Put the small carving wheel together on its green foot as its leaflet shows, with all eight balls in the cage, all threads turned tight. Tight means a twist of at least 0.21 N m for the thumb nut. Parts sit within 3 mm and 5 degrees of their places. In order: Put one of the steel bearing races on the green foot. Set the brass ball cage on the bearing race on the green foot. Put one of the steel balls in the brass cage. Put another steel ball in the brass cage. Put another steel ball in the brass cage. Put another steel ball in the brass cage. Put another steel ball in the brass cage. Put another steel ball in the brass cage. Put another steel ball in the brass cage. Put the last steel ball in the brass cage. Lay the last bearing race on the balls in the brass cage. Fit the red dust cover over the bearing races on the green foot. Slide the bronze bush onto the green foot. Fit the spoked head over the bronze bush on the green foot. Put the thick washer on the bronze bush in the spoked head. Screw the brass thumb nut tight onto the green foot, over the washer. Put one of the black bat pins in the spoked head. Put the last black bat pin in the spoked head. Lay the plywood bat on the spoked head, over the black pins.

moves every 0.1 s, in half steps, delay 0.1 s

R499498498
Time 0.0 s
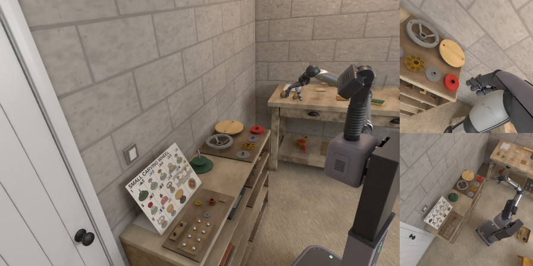C528 R630647612500600500436500577080t513490603i518589604m503590605r489590602e707636568

hold
Ri501500500r500491501
Rm501500500r500464495
Ri502500500m502500500r502447473
Rr502458456
Rr502482464
Rr501497482
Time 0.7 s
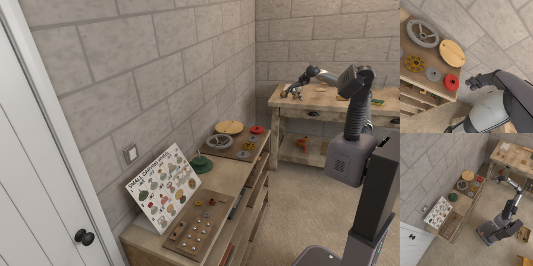C528 R630647612499600500436500577080t513490603i520589604m505590605r491536577e707636568

Rr500499494
Rr500500496
R497498499
R495496504503504503500
R493492514508508507500r500500499
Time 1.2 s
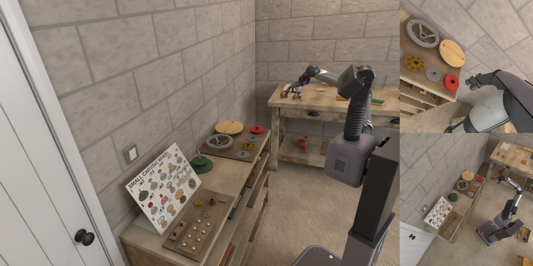C528 R630647613499600500436500577080t513489603i520589604m505590605r491534556e707636568

R490486526514516516500
R486478542520520524500
R482468552527524530500
R482458561533526538500
R479446565538526544500
